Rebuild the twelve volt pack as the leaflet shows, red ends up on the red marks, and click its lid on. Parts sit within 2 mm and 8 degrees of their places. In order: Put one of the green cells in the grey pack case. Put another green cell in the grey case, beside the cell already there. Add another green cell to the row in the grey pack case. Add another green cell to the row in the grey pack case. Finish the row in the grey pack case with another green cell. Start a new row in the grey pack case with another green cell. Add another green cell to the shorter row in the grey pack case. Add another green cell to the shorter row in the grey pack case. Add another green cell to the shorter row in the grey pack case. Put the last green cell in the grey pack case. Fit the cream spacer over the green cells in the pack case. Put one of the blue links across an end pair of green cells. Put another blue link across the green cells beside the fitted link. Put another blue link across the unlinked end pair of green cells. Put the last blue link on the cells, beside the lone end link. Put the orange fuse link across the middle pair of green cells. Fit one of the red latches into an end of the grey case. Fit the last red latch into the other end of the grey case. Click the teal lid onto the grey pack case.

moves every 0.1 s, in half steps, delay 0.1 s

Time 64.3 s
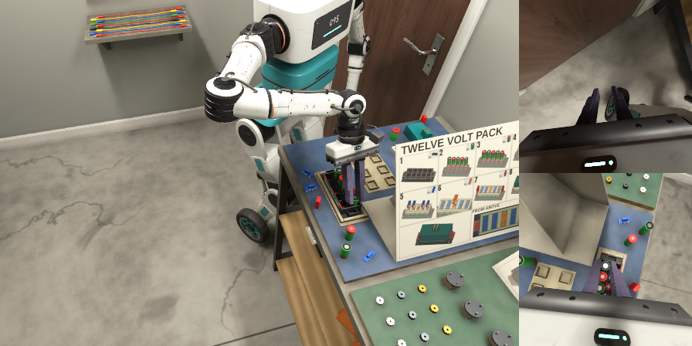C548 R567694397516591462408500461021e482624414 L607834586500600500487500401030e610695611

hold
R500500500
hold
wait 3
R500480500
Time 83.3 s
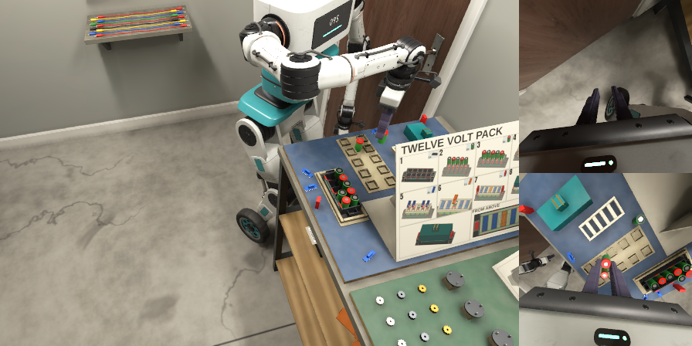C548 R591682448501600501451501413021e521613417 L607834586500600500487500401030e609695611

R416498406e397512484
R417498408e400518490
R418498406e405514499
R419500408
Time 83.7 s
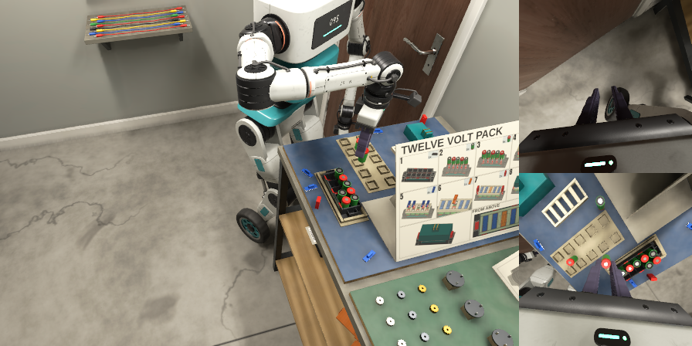C548 R572681428501600500451501413021e498616413 L607834586500600500487500401030e609695611

R428510420
R443522436
R469532465
R491534491
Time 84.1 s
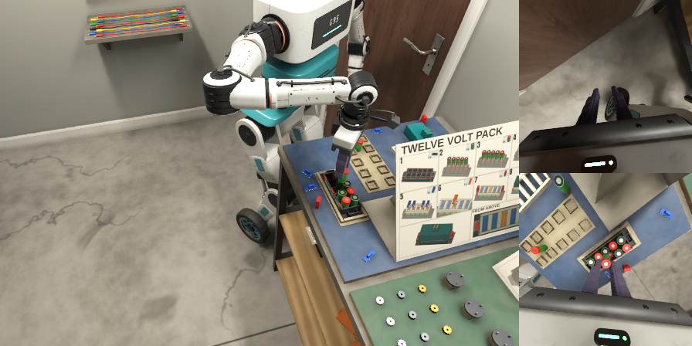C548 R556684411501600501451501413021e481620415 L607834586500600500487500401030e609695611

R500522500
hold
hold
R500500500
R502502500
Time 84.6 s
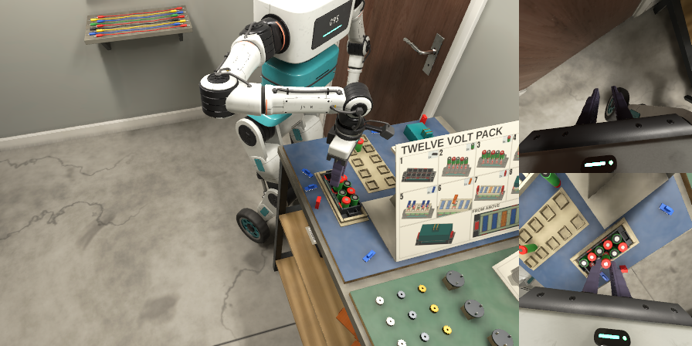C548 R555688409500600500451500413021e480622415 L607834586500600500487500401030e609695611

R502506498
R502508498
R500510500
R500510500
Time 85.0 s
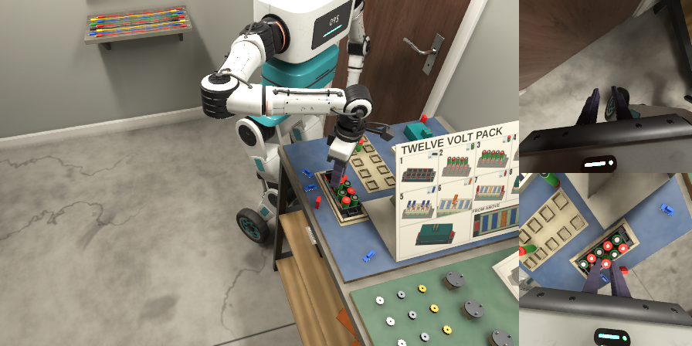C548 R556690409501600500451500413021e480622415 L607834586500600500487500401030e610695611

R500510500
R500510500
R500510500
R500510500
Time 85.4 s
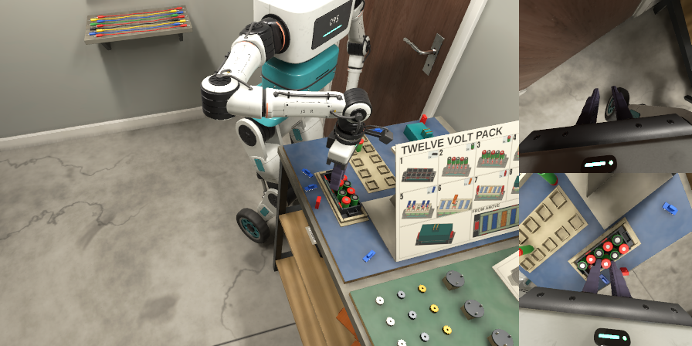C548 R556692409500600500451500413021e480623415 L607834586500600500487500401030e609695611

R500510500
R500510500
R500510500
R500510500
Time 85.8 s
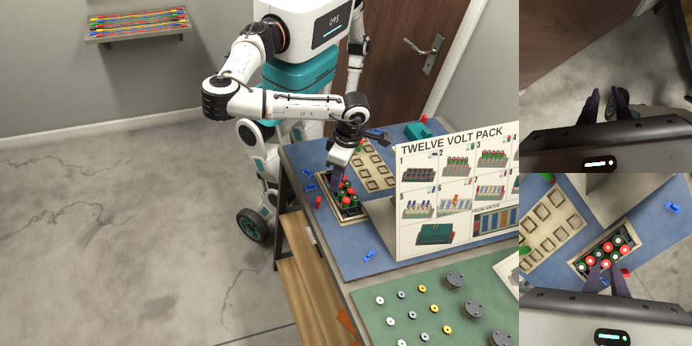C548 R556694409500600500451500413021e480624415 L607834586500600500487500401030e609695611

R500508500
R500504500
R500502500
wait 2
R500502500500502502510
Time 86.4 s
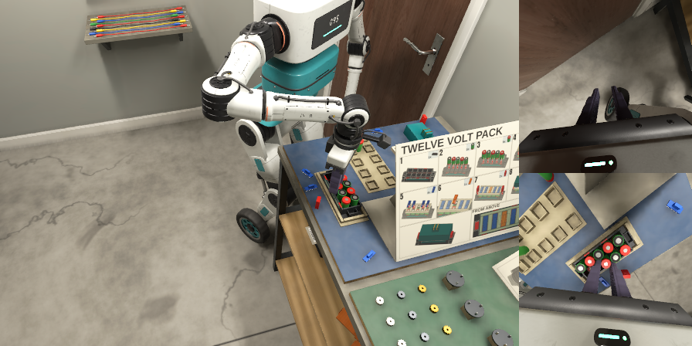C548 R556696409501600500451500413021e480624415 L607834586500600500487500401030e609695611

R500502500500502502504
R500502500500500500500
hold
hold
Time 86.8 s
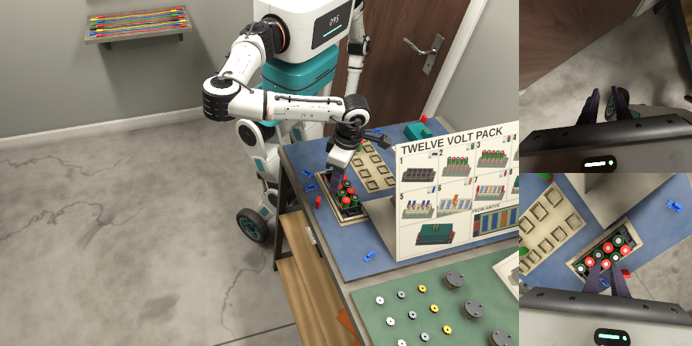C548 R556696409500600500450500413027e481624415 L607834586500600500487500401030e610695611

hold
hold
hold
hold
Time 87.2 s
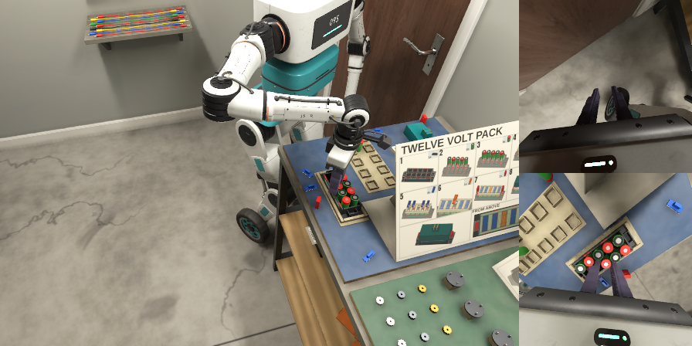C548 R556696409500600500450500413025e481624415 L607834586500600500487500401030e609695611

hold
R500480500
R504462501
R525454506500502500500e523476497
R553460512500504500507
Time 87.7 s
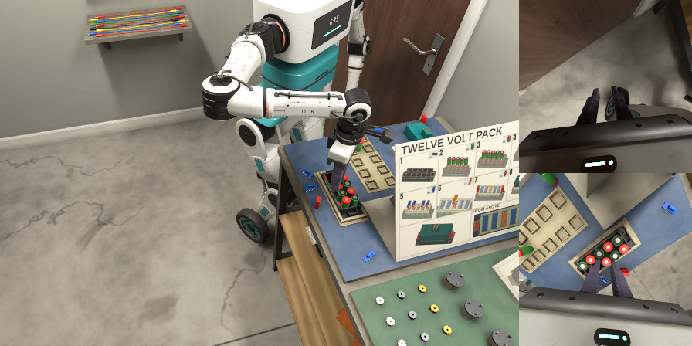C548 R556691409500600500450500413025e481623415 L607834586500600500487500401030e609695611

R582476519500506502500
R600496524500506500500
R607506525500508500500
R607508525500508500500
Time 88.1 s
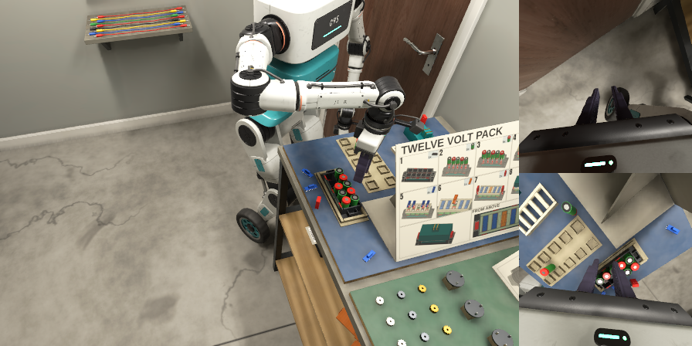C548 R575687413500600500446500416032e497619413 L607834586500600500487500401030e610695611

R607508525500508498500e605496514
R605508525498508498500e602498522
R598508521498508498500e593498529
R582510519
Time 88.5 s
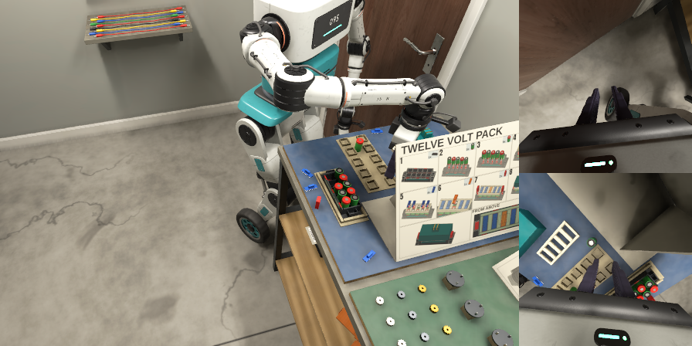C548 R598688418499600500441500419032e521618416 L607834586500600500487500401030e609695610

R559510511
R536512506500502498500
R516510502
hold
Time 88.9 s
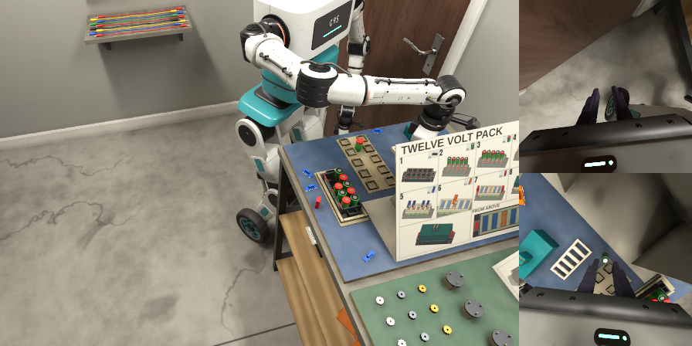C548 R609691421499600501439500420032e534619421 L607834586500600500487500401030e610695611

hold
hold
R498514502
R495528503498500500500
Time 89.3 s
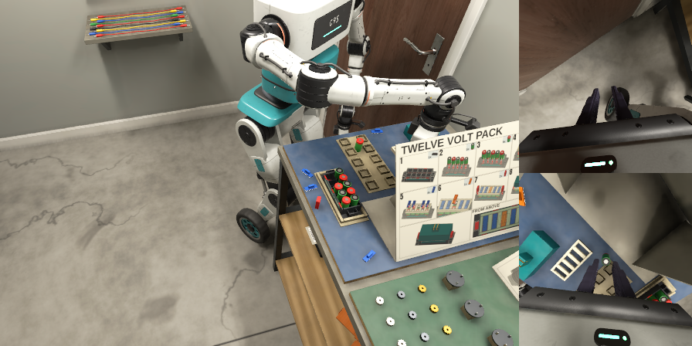C548 R609691421500600500439500420032e534620421 L607834586500600500487500401030e610695611

R496532501
R500526500
R500516500
hold
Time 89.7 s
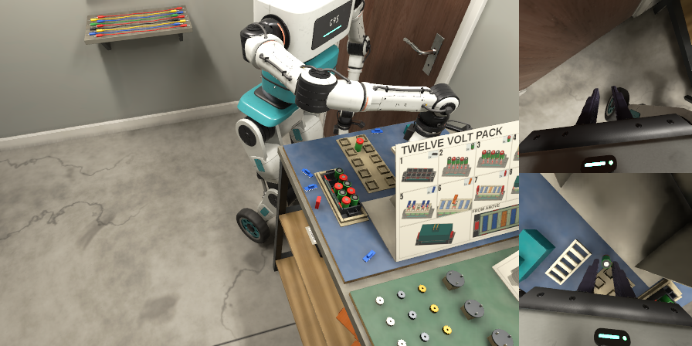C548 R609697421500600500439500420032e534622420 L607834586500600500487500401030e610695611

hold
R500500500500500500468
hold
hold
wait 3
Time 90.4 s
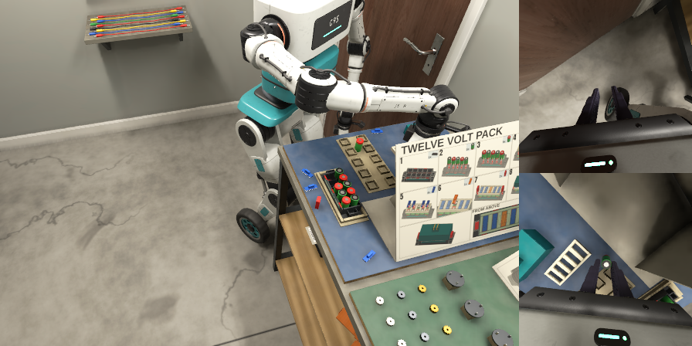C548 R609698421500600500439500420022e534623420 L607834586500600500487500401030e610695611

hold
hold
R500478500
R496452499
R476430496500498500500
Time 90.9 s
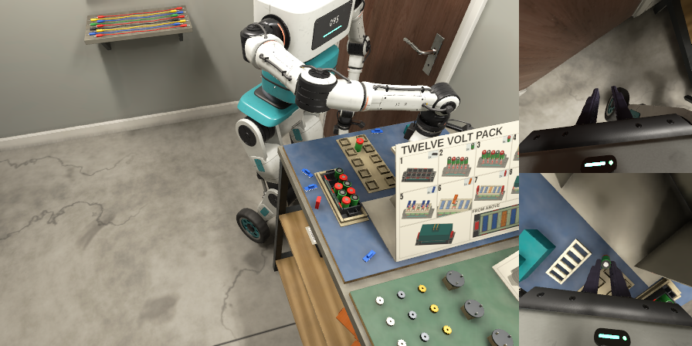C548 R609694421500600499439500420021e534622420 L607834586500600500487500401030e610695611

R450424494500494500500e450460484
R417448489500492500500e419466475
R391478487502492500500
R377494485502492500500
